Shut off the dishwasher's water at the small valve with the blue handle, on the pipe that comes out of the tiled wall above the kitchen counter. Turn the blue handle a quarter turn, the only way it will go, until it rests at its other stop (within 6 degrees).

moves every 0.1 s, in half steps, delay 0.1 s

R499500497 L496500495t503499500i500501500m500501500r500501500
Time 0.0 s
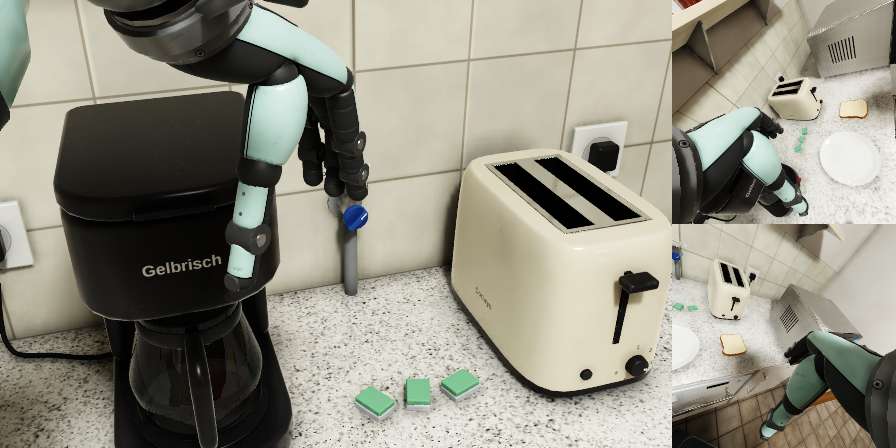C529 R588550287501600501549499587096t515488623i521606624m504606625r487607622e648492226 L493546338501600500452500412096t515512623i521394624m504394625r487393622e428534260

Lt502487502m500515501r500510501
L498500496t501485501i501514503m500517501r499517503
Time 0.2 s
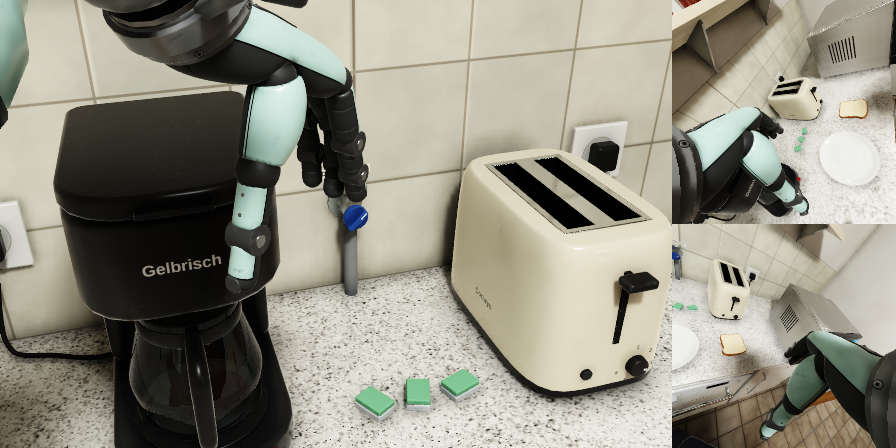C529 R588550287501600500549499587096t515488623i521606624m504606625r487607622e648492226 L493546338501600500452500412096t517511623i521395624m504395625r487394622e428534260

Lt500485501i502517504m499514502r497517502
R498498496 Li503517503m499517499r497517501
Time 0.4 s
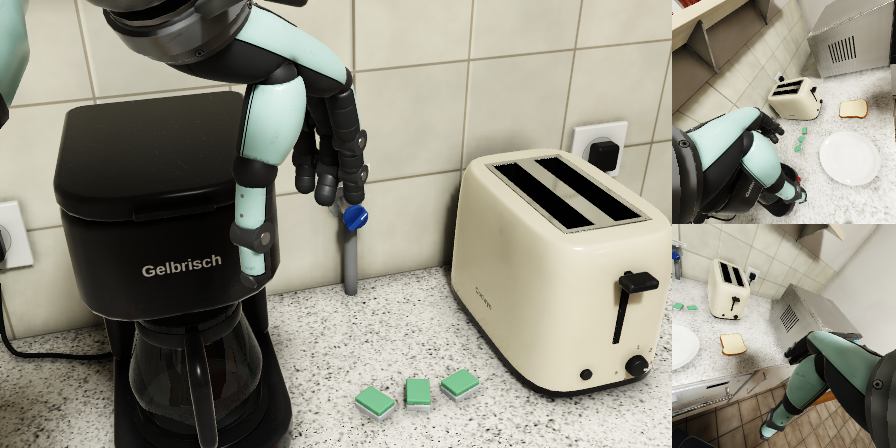C529 R588550287501600500549499587096t515488623i521606624m504606625r487607622e648492226 L493546338501600500452500412079t517499625i522402626m504408626r487406624e428534260

Li501518501m499517498r499517500
Li500517500m500517497r500517498
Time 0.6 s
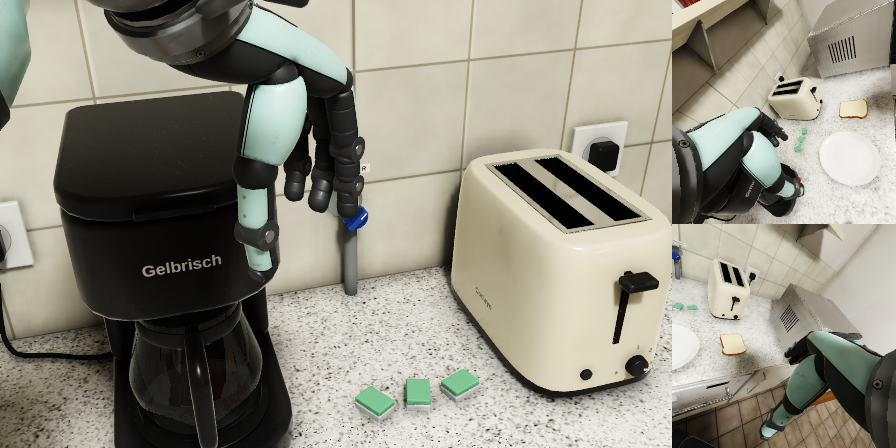C529 R588550287501600500549499587096t515488623i521606624m504606625r487607622e648492226 L493546338501600500452500412064t517495625i524413628m503417626r485416624e428534260

Li499517499m501514497r502516497
Li499517497m501513497r502516496
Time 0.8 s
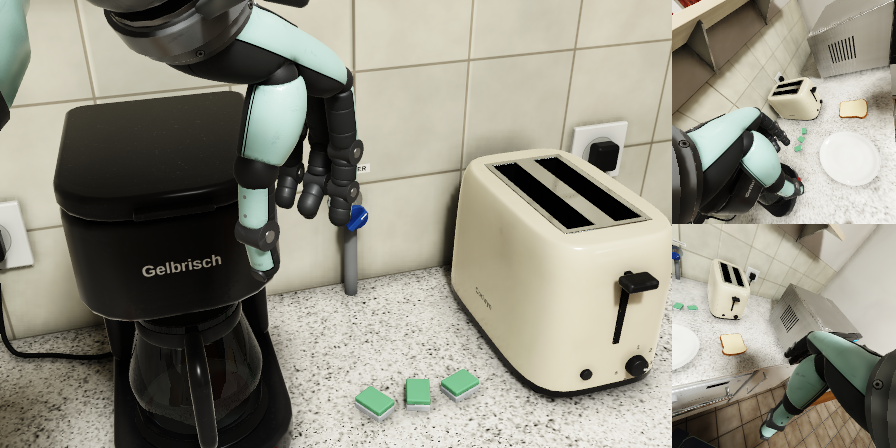C529 R588550287501600500549499587096t515488623i521606624m504606625r487607622e648492226 L493546338501600500452500412053t517494625i523425628m503428624r485427623e428534260

Li498517496m501512497r502515495
Li498516495m500512497r502515494
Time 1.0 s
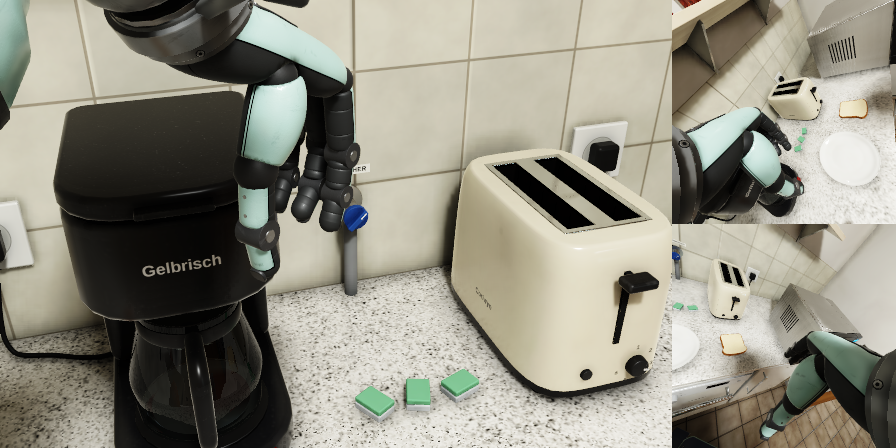C529 R588550287501600500549499587096t515488623i521606624m504606625r487607622e648492226 L493546338501600500452500412043t517494625i523436626m504436622r487437620e428534260

Li498516494m500511497r502514493
Li499513494m501511497r502513492
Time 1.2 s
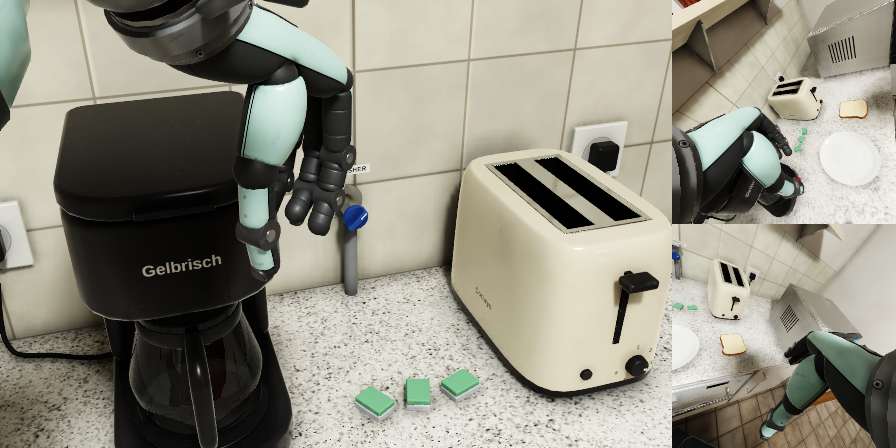C529 R588550287501600500549499587096t515488623i521606624m504606625r487607622e648492226 L493546338501600500452500412034t517494625i521446623m504443621r488446616e428534260

Lm501511496r502513491
Lr501512491
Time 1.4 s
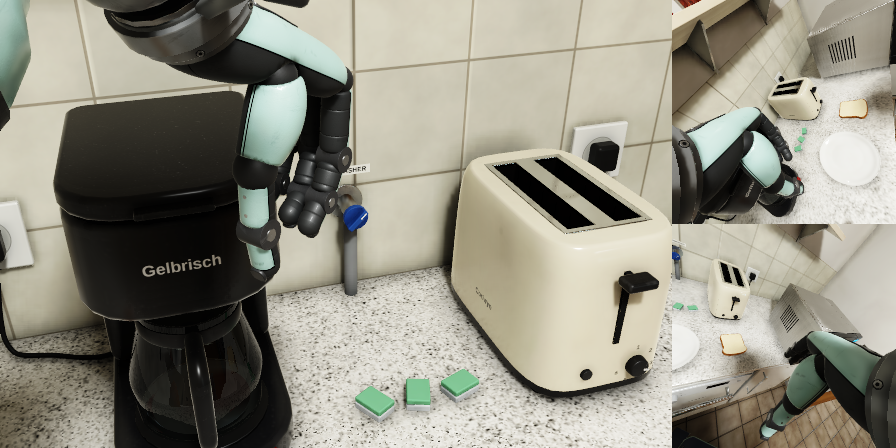C529 R588550287501600500549499587096t515488623i521606624m504606625r487607622e648492226 L493546338501600500452500412026t517494625i520455619m505450619r489455611e428534260

Lm500504498r502511490
L495500493r501510489
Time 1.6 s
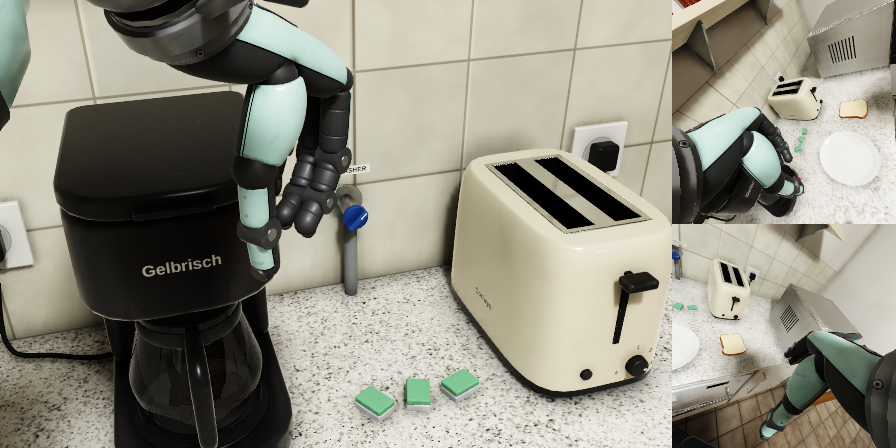C529 R588550287501600500549499587096t515488623i521606624m504606625r487607622e648492226 L493546338501600500452500412023t517494625i520456618m505455617r490462605e428534260

Lr501507490
Lr501504492
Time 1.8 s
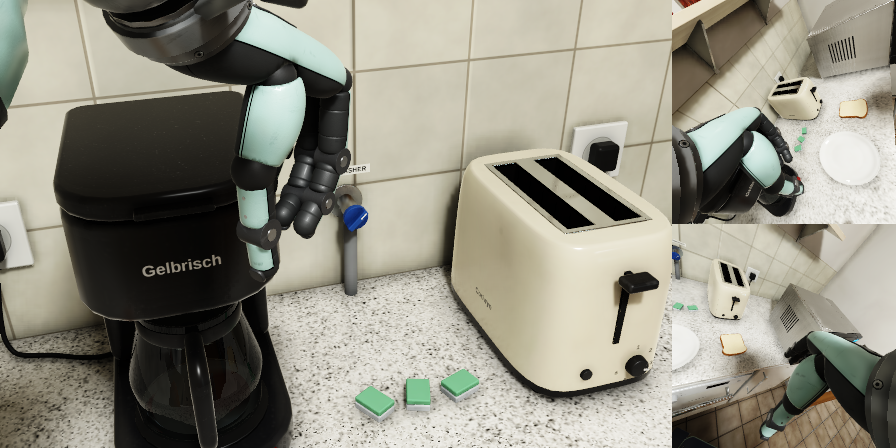C529 R588550287501600500549499587096t515488623i521606624m504606625r487607622e648492226 L492546338501600500452500412023t517494625i520456618m505455616r491469598e428533260

Lr500502494
L496500495r500501494
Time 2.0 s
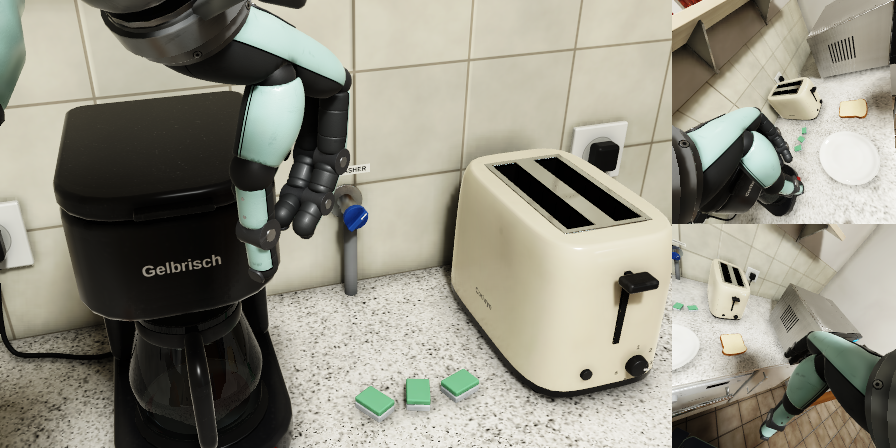C529 R588550287501600500549499587096t515488623i521606624m504606625r487607622e648492226 L492546338501600500452500412023t517494625i520456618m505456616r491471593e428533260

L496502495r500500495
R499510497e508524509 L496510495r500500495e510524535
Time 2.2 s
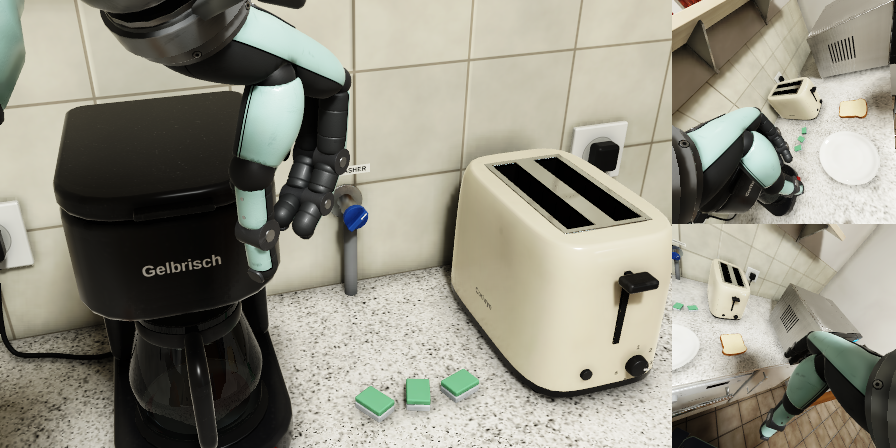C529 R588550287501600500549499587096t515488623i521606624m504606625r487607622e648492226 L492546338501600500452500412023t517494625i520456618m505456616r491472590e428533260

R498526496e508540509 L498526496r500500495e510542538
R498544496e507556511 L498544496r500499495e510554535
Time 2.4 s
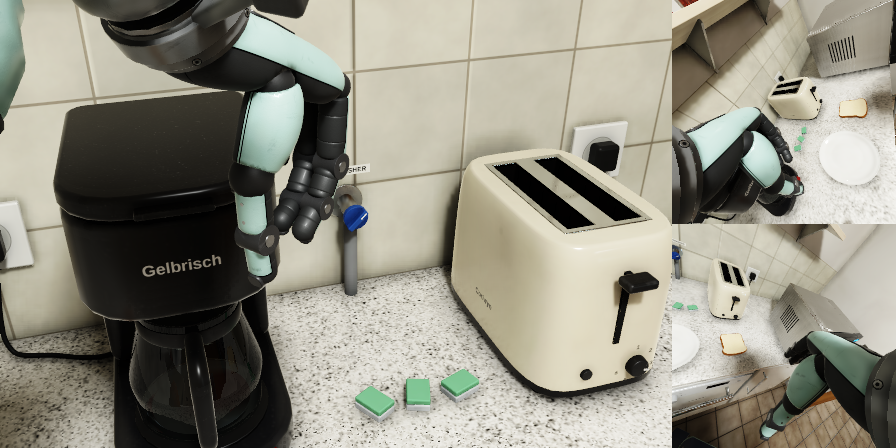C529 R588552287501600501549499587096t515488623i521606624m504606625r487607622e648493226 L492547337501600500452500412023t517494625i520456618m505456616r491471587e428534259

R497552498e507560511 L498554496r500499495e508556530
R498546499e507558511 L496550495r500499495e508556530
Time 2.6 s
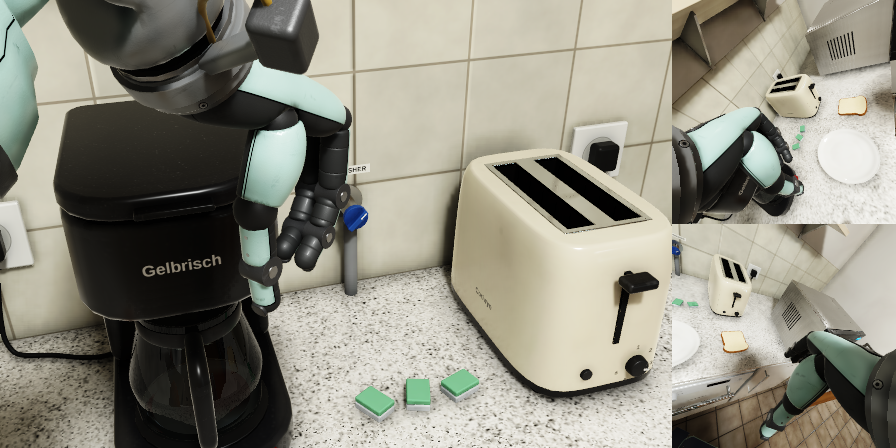C529 R588558287501600500549499587096t515488623i521606624m504606625r487607622e648497226 L492553338501600500452500412023t517494625i520456618m505456616r491471583e428538259

R499540497e508556509 L496542495r500499496e509554533
R498536496e507554508 L498538496r500499497e510554535
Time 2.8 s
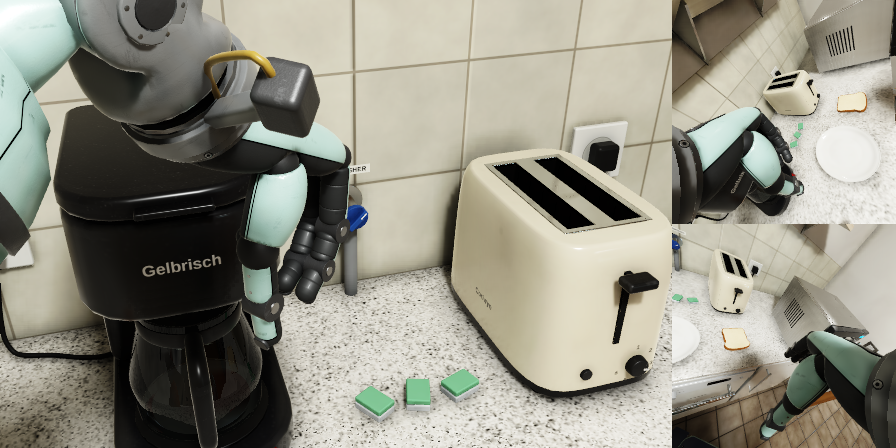C529 R588563287501600500549499587096t515488623i521606624m504606625r487607622e648502226 L492558338501600500452500412023t517494625i520456618m505456616r491470580e428543259

R498534496e508554507 L498536496e510554538
R498524496e507548504 L498526496e512554544
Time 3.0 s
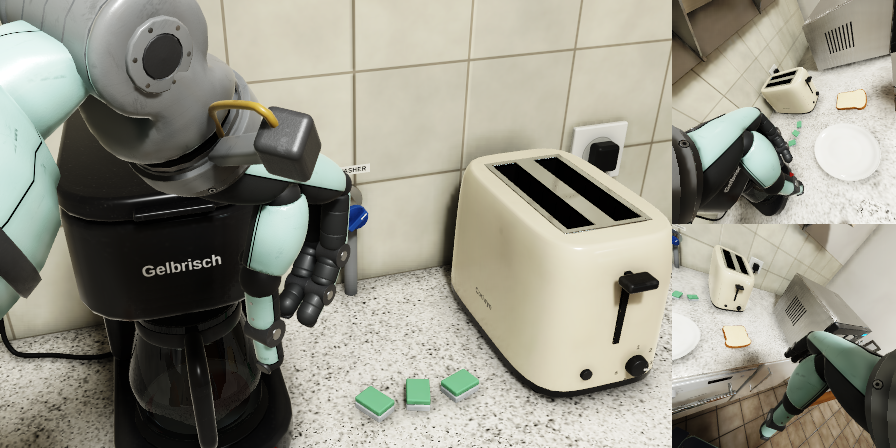C529 R588567287501600500549499587096t515488623i521606624m504606625r487607622e648507226 L492562338501600500452500412023t517494625i520456618m505456616r491470578e428547259

Le511534541
hold
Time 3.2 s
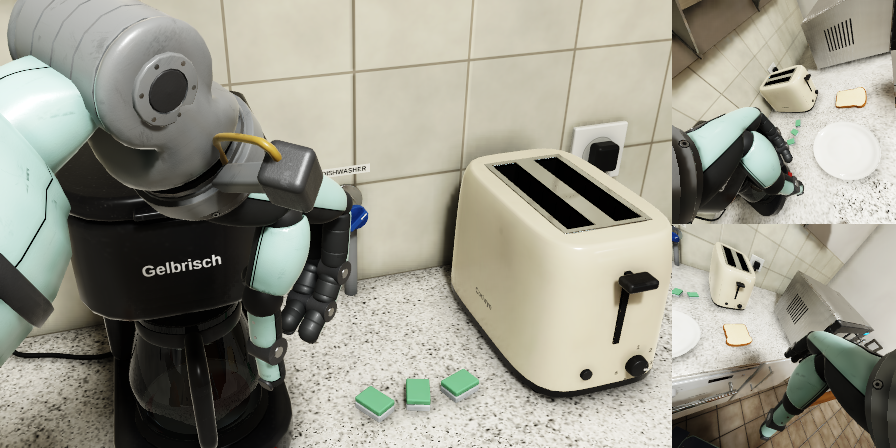C529 R588570287501600500549499587096t515488623i521606624m504606625r487607622e648511226 L492565338501600500452500412023t517494625i520456618m505456616r491469578e428552260

hold
L497502494
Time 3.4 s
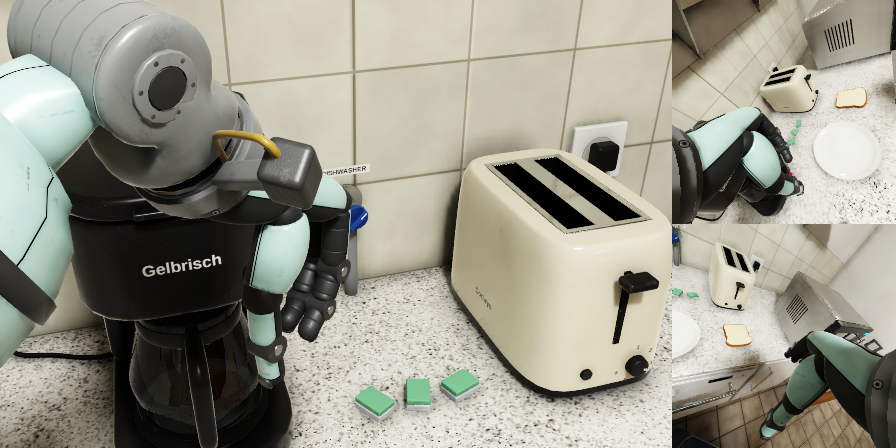C529 R588569287501600501549499587096t515488623i521606624m504606625r487607622e648511226 L492564338501600500452500412023t517494625i520456618m505456616r491469578e428553260

hold
R498500499 L498504499504502500500
